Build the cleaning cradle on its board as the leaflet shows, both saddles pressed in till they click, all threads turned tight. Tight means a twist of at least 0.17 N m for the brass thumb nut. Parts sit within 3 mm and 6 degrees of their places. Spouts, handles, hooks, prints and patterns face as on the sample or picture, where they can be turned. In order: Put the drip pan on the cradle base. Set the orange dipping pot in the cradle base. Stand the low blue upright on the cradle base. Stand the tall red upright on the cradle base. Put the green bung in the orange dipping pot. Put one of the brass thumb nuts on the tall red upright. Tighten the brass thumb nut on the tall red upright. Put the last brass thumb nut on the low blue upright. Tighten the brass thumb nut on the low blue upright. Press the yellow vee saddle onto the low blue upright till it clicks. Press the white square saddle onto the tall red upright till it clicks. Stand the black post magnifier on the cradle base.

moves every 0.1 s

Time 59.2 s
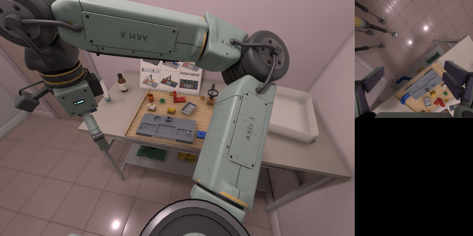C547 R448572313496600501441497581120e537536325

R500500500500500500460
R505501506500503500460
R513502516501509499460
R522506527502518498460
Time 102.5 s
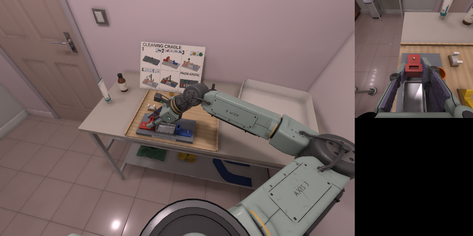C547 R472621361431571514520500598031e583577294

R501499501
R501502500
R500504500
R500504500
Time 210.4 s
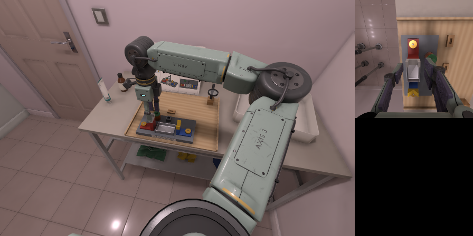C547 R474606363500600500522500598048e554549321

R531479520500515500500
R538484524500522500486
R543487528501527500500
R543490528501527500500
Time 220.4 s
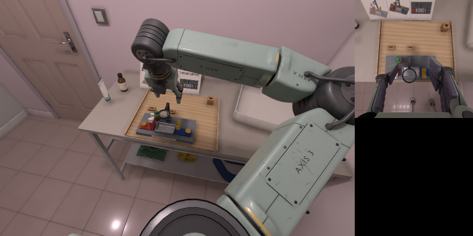C547 R490586363509591541598500480070e568542304

hold
hold
hold
hold
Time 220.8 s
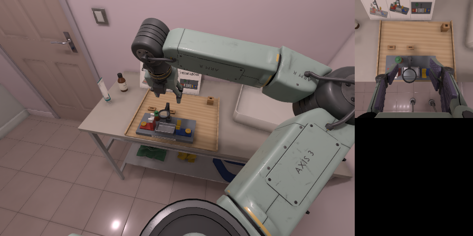C547 R490586363509591541598500480069e569542304

hold
hold
hold
hold
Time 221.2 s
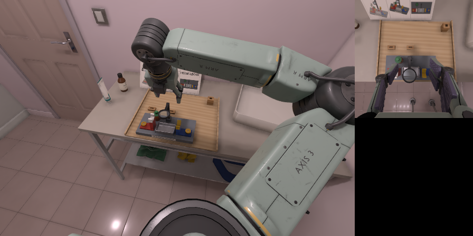C547 R490586363509591541598500480069e568542304

done
